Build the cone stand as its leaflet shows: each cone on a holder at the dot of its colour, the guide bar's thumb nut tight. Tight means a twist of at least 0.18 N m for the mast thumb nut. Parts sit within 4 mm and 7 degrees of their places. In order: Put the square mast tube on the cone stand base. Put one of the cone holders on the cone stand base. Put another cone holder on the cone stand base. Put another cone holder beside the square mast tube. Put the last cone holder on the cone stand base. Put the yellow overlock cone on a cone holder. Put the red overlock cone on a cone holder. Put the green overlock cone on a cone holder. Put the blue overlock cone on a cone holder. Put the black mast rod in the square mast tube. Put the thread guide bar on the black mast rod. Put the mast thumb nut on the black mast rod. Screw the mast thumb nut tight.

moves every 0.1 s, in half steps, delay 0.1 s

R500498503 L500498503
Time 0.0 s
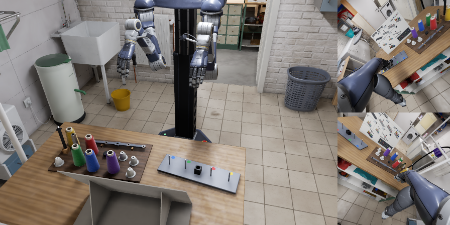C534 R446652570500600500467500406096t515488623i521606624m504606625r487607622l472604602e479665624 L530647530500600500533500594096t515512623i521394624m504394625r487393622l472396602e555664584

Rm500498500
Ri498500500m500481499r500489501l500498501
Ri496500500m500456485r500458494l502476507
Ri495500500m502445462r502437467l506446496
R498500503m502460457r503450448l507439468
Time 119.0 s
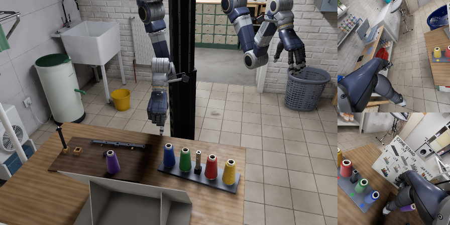C534 R489661459500600500489500401053t515499626i515591626m506544575r490540566l479539559e494648553 L615614491500600500474500596096t515512623i521394624m504394625r487393622l472396602e605631550

R392506523500502500500t500504499i500490500
R392506523t500509500i500490500
R392506523500502500500t500510500i500489500
R394504524t500509500i500489500
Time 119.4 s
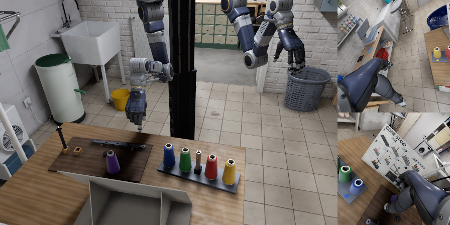C534 R466663464500600500487500401040t515507625i515581626m506544575r490540566l479539559e490649553 L615614491500600500474500596096t515512623i521394624m504394625r487393622l472396602e605631550

R395504522499502502500t500509500i500494500
R393504521t500509500i500496500
R392504523500502500500t500500499i500495499
R392506523500502500500t501504499i501491498m500500498r500500499l500500499e483484441
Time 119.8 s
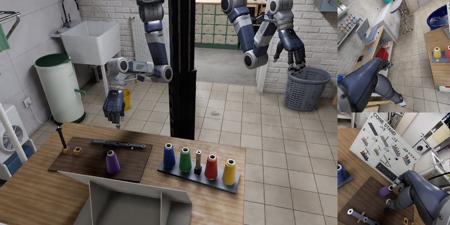C534 R443664469500600500486500401024t515519625i515572626m506543574r490540566l479539559e487647547 L615614491500600500473500596096t515512623i521394624m504394625r487393622l472396602e605631550

R392506523t500502500i500498500m501500500r500500501l501500500
R394504524500502503500t500508499i500496499m500500499r500500499l500500499
R394502524500504503500t501512498i501492498m500500497r500500497l501500498
R395504522t500501500i500503500m500500501r500500501l500500501
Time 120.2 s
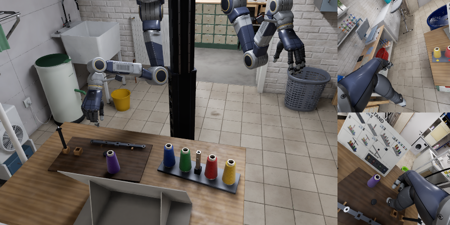C534 R419665473500600500485500401017t515523624i516567625m506543573r490540566l479539559e481643535 L615614491500600500474500596096t515512623i521394624m504394625r487393622l472396602e605631550

R395504522500502500500t500496501r500500502
R394504524r500500502
R394504524499502502500i499503501
R394506524499504502500
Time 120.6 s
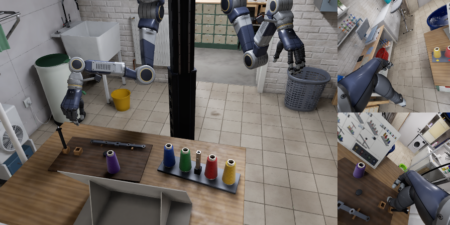C534 R396667478501600500483500401017t515524624i516569625m506543574r490540566l479539560e466637525 L615614491500600500474500596096t515512623i521394624m504394625r487393622l472396602e605631550

R395508522e420456484
R409516520
R437524516
R465522511500502503500
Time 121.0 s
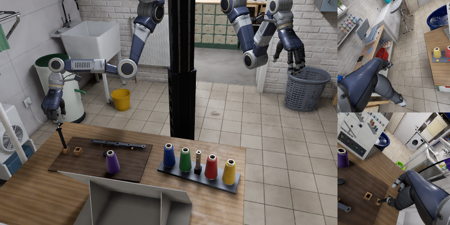C534 R373669483501600500482500402019t515523624i515571626m506543574r490540566l479539560e448628522 L614614491500600500474500596096t515512623i521394624m504394625r487393622l472396602e605631550

R488510503
hold
hold
hold
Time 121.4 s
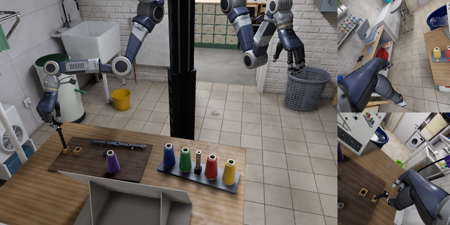C534 R368673484500600500481500402019t515523624i515571626m506543574r490540566l479539560e445626524 L614614491500600500474500596096t515512623i521394624m504394625r487393622l472396602e605631550

hold
hold
R502498504
hold
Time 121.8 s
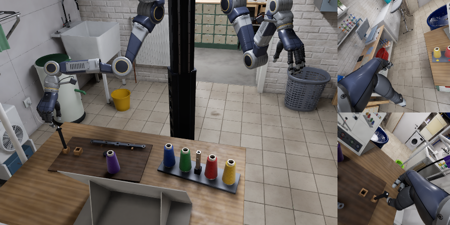C534 R368673484500600500481500402019t515523624i515571626m506543574r490540566l479539560e445626524 L614614491500600500473500596096t515512623i521394624m504394625r487393622l472396602e605631550

hold
hold
hold
R502516504
R503536502
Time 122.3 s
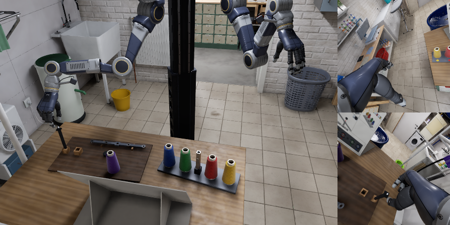C534 R369673484500600500481500402019t515523624i515571626m506543574r490540566l479539560e445627524 L615614491500600500473500596096t515512623i521394624m504394625r487393622l472396602e605631550

R503548502498500499500
R502548504t500505500i500495500
R502540504t500506500i500494500
R500528503t500506500i500493500
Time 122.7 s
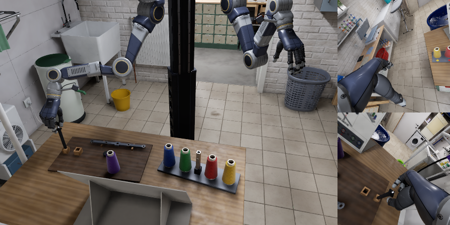C534 R369682484501600500481500402018t515524624i515570626m506543574r490540566l479539560e445628526 L614614491500600500474500596096t515512623i521394624m504394625r487393622l472396602e605631550

R500514503t500505500i501493500
Rt500504500i501493500
Rt500504500i501493500
Rt499504500i500493500
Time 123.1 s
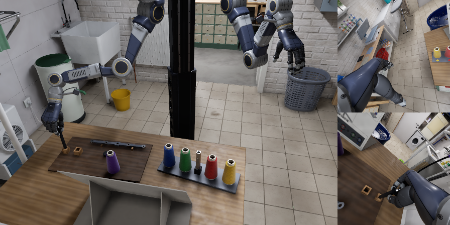C534 R369686484500600500481500402006t515531624i516561626m506543574r490540566l479539560e444629526 L614614491500600500474500596096t515512623i521394624m504394625r487393622l472396602e605631550

Rt499505500i500493500
Rt500505500
Rt501504499i501494498l500500499
Rt502509497i502490496m500500497r500500497l500501498
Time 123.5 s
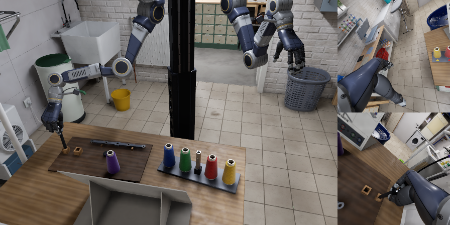C534 R369686484500600500481500402002t515533625i516556627m506543574r490540566l479539560e444629526 L614614491500600500473500596096t515512623i521394624m504394625r487393622l472396602e605631550

Rt502513495i503487495l501500497
Ri502488495m500500497r500500497l501501497
R502494504m500500497r500500497
R502472504m500500497r500500497l501500498
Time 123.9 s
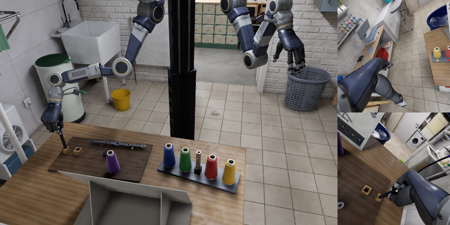C534 R369686484500600500481500402000t515535624i517555626m506543571r490540563l479539557e444629526 L614614491500600500474500596096t515512623i521394624m504394625r487393622l472396602e605631550

R504446501t501511497m500500497r500500497l500500498
R514420498
R531406495500502500500m500500497r500501497l500500498e526496474
R557414490
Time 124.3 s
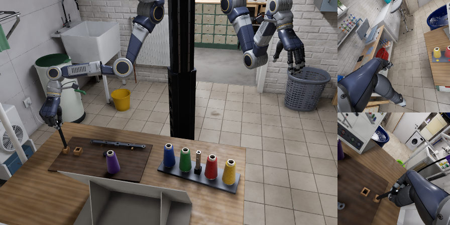C534 R370676484500600499481499402000t515534624i516554626m507543568r490540560l479540554e446628525 L614614491500600500473500596096t515512623i521394624m504394625r487393622l472396602e605631550

R581432484501504498500m500500497r500501497l500501498
R598454480501504498500
R607470479501504498500m500501498r500501498
R608480480i502489496m500501498l500501499
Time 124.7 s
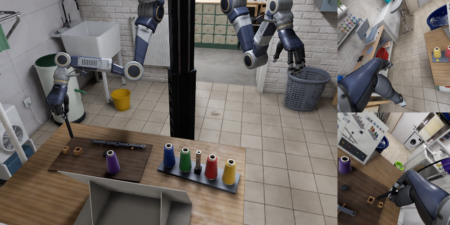C534 R386661480500600500478500402000t515534624i516554626m507544565r490541557l478541552e459632521 L615614491500600500473500596096t515512623i521394624m504394625r487393622l472396602e605631550

R607484479498504499500
R608486477498504499500e573526528
R608486477501504498500e566522531
R608486477501504498500e557520537
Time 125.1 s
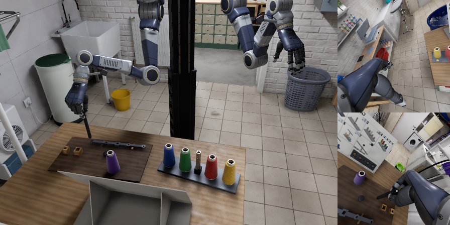C534 R409657474500600499475499403000t515534624i516554626m507545563r490542556l478542551e476639527 L615614491500600500473500596096t515512623i521394624m504394625r487393622l472396602e605631550

R608486477e551518539
R607486479500504500500
R607486479
R605486478500504497500
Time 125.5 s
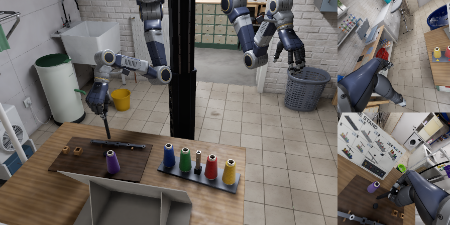C534 R433655468499600500472500404000t515534624i516554626m507545563r490542556l478542551e488643536 L615614491500600500473500596096t515512623i521394624m504394625r487393622l472396602e605631550

R606486476500504497500
R606486476
R606486476500504500500
R605486478
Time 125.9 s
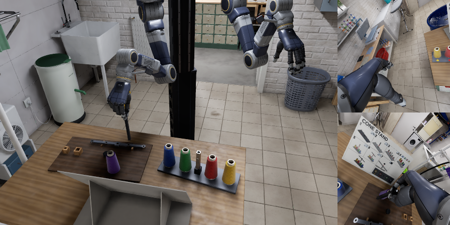C534 R456652463500600499470499405000t515534624i516554626m507545563r490542556l478542551e493645542 L615614491500600500473500596096t515512623i521394624m504394625r487393622l472396602e605631550

R607486479501504498500t502512496r499501500
R607486479e537486493
R606486476500504500500e541484491
R605486478500504500500e541482488
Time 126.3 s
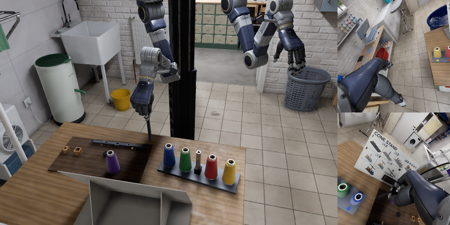C534 R479649457500600500467500406000t515535624i516555626m507545563r490543556l478542551e500644543 L615614491500600500473500596096t515512623i521394624m504394625r487393622l472396602e605631550

R605486478
R607486479498504499500
R605486478
R605490478500504500500
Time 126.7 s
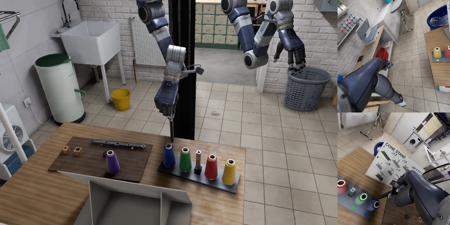C534 R503646451500600500464500407000t515535624i516555626m507545563r490543556l478542551e508639540 L615614491500600500473500596096t515512623i521394624m504394625r487393622l472396602e605631550

R600496478
R579508483500502500500
R554516490498502499500
R525512496
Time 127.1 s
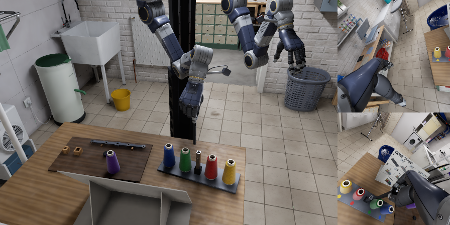C534 R524646446499600500462500408000t515535624i516555626m507545563r490543556l478542551e516634537 L615614491500600500473500596096t515512623i521394624m504394625r487393622l472396602e605631550

R504502501
hold
hold
hold
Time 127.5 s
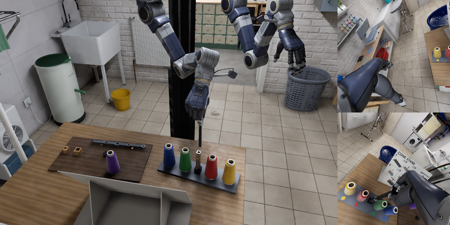C534 R528648445500600499461499408000t515535624i516555626m507545563r490543556l478542551e517633537 L615614491500600500474500596096t515512623i521394624m504394625r487393622l472396602e605631550

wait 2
R494500501
hold
R496498502
hold
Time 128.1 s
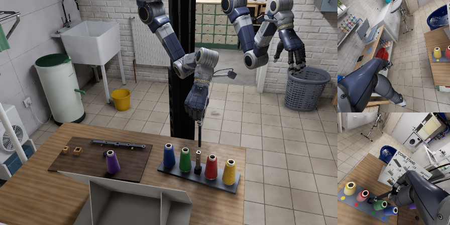C534 R527648445500600499461499408000t515535624i516555626m507545563r490543556l478542551e517633537 L615614491500600500473500596096t515512623i521394624m504394625r487393622l472396602e605631550

hold
R499500502
R497504500
R496508502
R496510502
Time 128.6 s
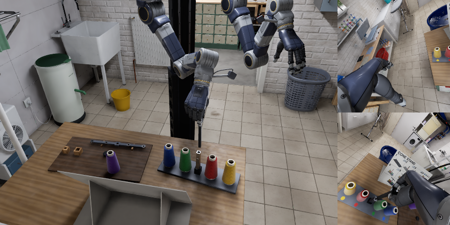C534 R527649445500600499461499408000t515535624i516555626m507545563r490543556l478542551e517633537 L615614491500600500474500596096t515512623i521394624m504394625r487393622l472396602e605631550

R496508502
R496508502
R496508502
R497508500
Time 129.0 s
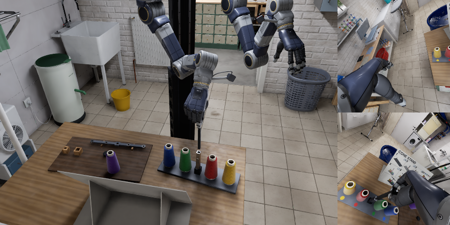C534 R527651445500600499461499408000t515535624i516555626m507545563r490543556l478542551e516634537 L615614491500600500474500596096t515512623i521394624m504394625r487393622l472396602e605631550

R497508500
R496508502
R498508503
R498508503
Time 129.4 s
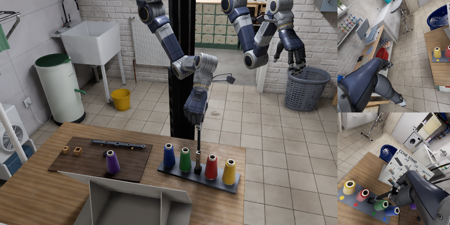C534 R526653445500600499461499408000t515535624i516555626m507545563r490543556l478542551e515635538 L615614491500600500473500596096t515512623i521394624m504394625r487393622l472396602e605631550

R499506502
R499506502
R499506502
R498508503
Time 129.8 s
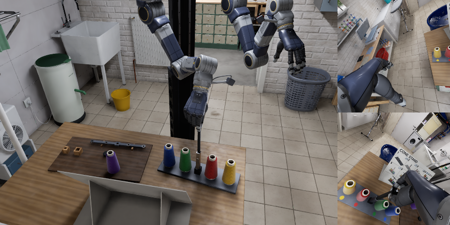C534 R527655445500600499461499408000t515535624i516555626m507545563r490543556l478542551e515635538 L615614491500600500474500596096t515512623i521394624m504394625r487393622l472396602e605631550

R498508503
R499508502
R500508503
R499508504499500502500
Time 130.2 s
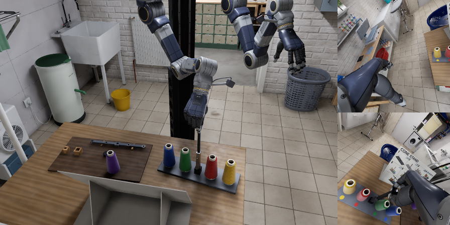C534 R527657445500600499461499408000t515535624i516555626m507545563r490543556l478542551e514636539 L615614491500600500473500596096t515512623i521394624m504394625r487393622l472396602e605631550

R498508503
R499508502
R499508502
R499508502
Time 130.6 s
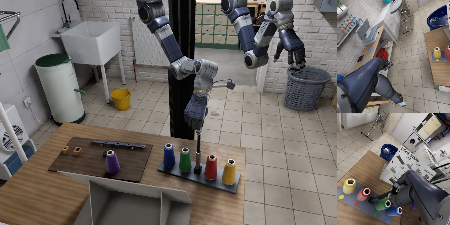C534 R527659445499600499461499408000t515535624i516555626m507545563r490543556l478542551e513637540 L615614491500600500474500596096t515512623i521394624m504394625r487393622l472396602e605631550

R498508503
R498508503
R499510502
R499510502
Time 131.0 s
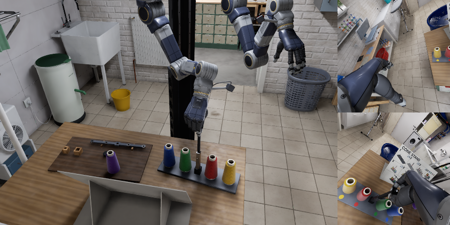C534 R527661445499600499461499408000t515535624i516555626m507545563r490543556l478542551e513637540 L615614491500600500474500596096t515512623i521394624m504394625r487393622l472396602e605631550

R498506503t501506498i501494498
Rt501500500i500499500
Rt500499500i500502500
Rt500497500i500503500
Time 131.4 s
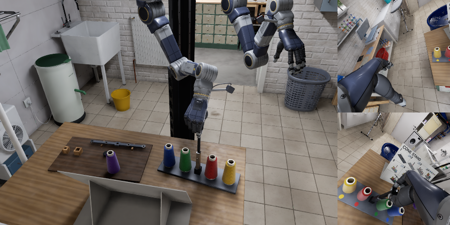C534 R527662445499600499461499408002t516533624i516556626m507545563r490543556l478542551e512638541 L615614491500600500473500596096t515512623i521394624m504394625r487393622l472396602e605631550

Rt500497500i500504500
Rt500493500i499510500m500500502r500499502l500499501
Rt500491500i499512500m500497504r500499504l500500503
Rt500494500m500499507l500499503
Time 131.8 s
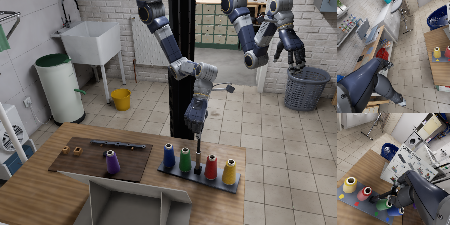C534 R527662445499600499461499408011t516528624i516563626m507544564r490542557l478541552e512638541 L615614491500600500473500596096t515512623i521394624m504394625r487393622l472396602e605631550

Rm500500504r500499506l501497504
Rm500501506l501498504
R499496502m500500502r500499505l501499503
R499484502m500500502r500500502
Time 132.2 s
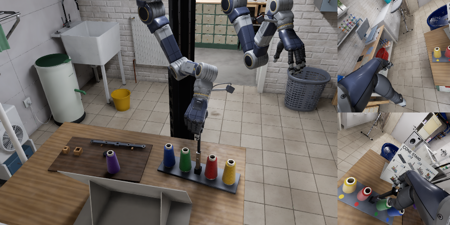C534 R527662445499600499461499408018t515524624i515570626m507543571r490541563l478539557e512638541 L615614491500600500474500596096t515512623i521394624m504394625r487393622l472396602e605631550

R498470503m500500502r500500502l501500502
R496456502
R497448500m499500502
R499454502l500500501
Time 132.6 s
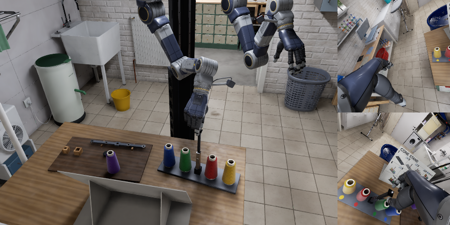C534 R527655445499600499461499408018t515524624i515570626m507543573r490541566l479539559e514636539 L615614491500600500474500596096t515512623i521394624m504394625r487393622l472396602e605631550

R499466502
R499482502
hold
hold
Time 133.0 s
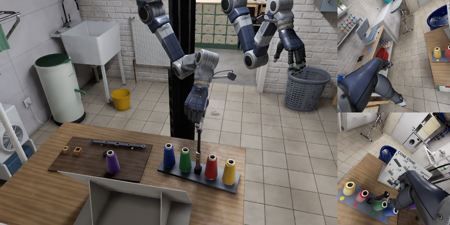C534 R527649445499600499461499408018t515524624i516570626m506543574r490541566l479539560e516634537 L615614491500600500473500596096t515512623i521394624m504394625r487393622l472396602e605631550

Ri499501500
Rt499495501i499506501
Rt499484502i499518501
Rt500473501i500525500
Rt500471498i500525498
Rt501480496i501518496
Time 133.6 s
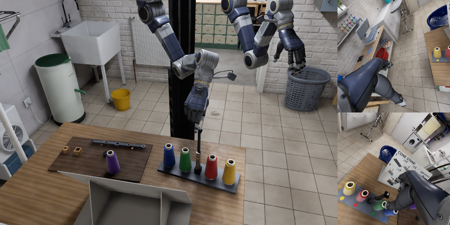C534 R527649445499600499461499408051t515502626i515592627m506543574r490541566l479539560e516634537 L615614491500600500474500596096t515512623i521394624m504394625r487393622l472396602e605631550

Rt500490497
Ri500504499
hold
hold
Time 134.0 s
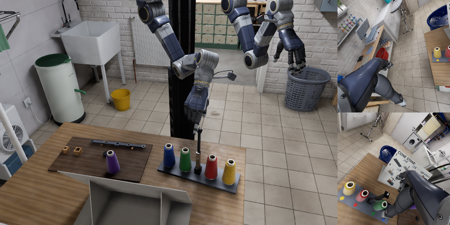C534 R527649445499600499461499408072t515488623i515606623m506543574r490541566l479539560e516634537 L615614491500600500474500596096t515512623i521394624m504394625r487393622l472396602e605631550

R476510512500498500500t500504501i500498501e495508511
R454522523500496500500t500515502i500490502
R431536534500496500500t500517499i500489502
R416544541500496500500t500514495i500488499
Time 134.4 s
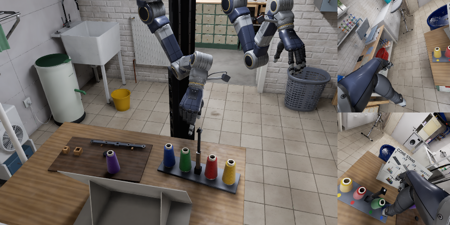C534 R521653448499600499463499407059t515497624i515599625m506543574r490541566l479539560e514637540 L615614491500600500474500596096t515512623i521394624m504394625r487393622l472396602e605631550

R408550545500494500500t500510488i500489493
R408550545500494500500t501510485i500489487
R408550545500494500500t501511488i501489484
R408550545500494500500t500506493i501490489
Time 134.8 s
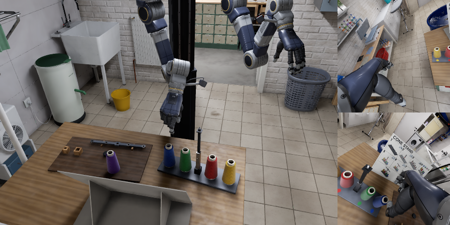C534 R501664457499600499467499406034t516514611i515582616m506543574r490541566l479539560e500646551 L615614491500600500474500596096t515512623i521394624m504394625r487393622l472396602e605631550

R408550545500494500500i500497495
R408548545500496500500t500503499i500497499
R409548543500496500500t500502500
R409550543500494500500t501504500i501495499m501500498r500500498l500501498
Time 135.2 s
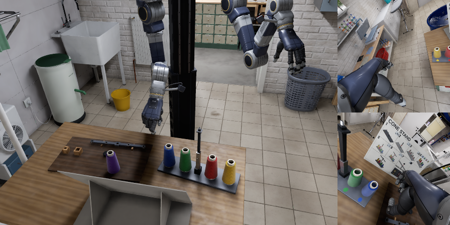C534 R482675467499600499471499404025t516519606i516575608m506543574r490541566l479539560e485650565 L615614491500600500474500596096t515512623i521394624m504394625r487393622l472396602e605631550

R410550546500494500500t500499500i500499500m501500500r500499500l500501500
R410550546500494500500t500502499i500497499r500500499l500500499
R411550544500494500500t501500500i500500501r500500501l500500501
R411550544500494500500t501500500i500498500
